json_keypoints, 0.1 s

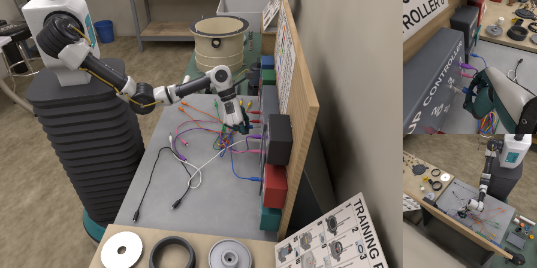R 607 -331 917, 53 7 -85, -29 -92 -26, 2, tips 18 34 106, 18 56 109, 6 45 63, -10 43 55, -22 42 51. Base. Camera 340 -1115 1583, 9 76 -64, 99 -16 -5
{"arm": {"points": [544.2, -338.9, 1018.7, 610.5, -320.4, 919.7, 604.0, -340.6, 914.1], "thumb": [18.1, 33.5, 106.4], "index": [18.4, 55.7, 109.0], "middle": [6.2, 45.2, 62.6], "ring": [-9.9, 43.2, 55.2], "little": [-22.3, 42.4, 50.8]}, "base": [0.0, 0.0, 0.000]}

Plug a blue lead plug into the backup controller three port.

{"arm": {"points": [541.9, -339.2, 1019.6, 607.8, -321.5, 920.4, 601.9, -339.9, 915.2], "thumb": [18.0, 39.6, 102.4], "index": [21.3, 43.2, 101.5], "middle": [6.2, 45.2, 62.7], "ring": [-10.0, 43.3, 55.0], "little": [-21.9, 42.4, 51.1]}, "base": [0.1, 0.0, 0.000]}
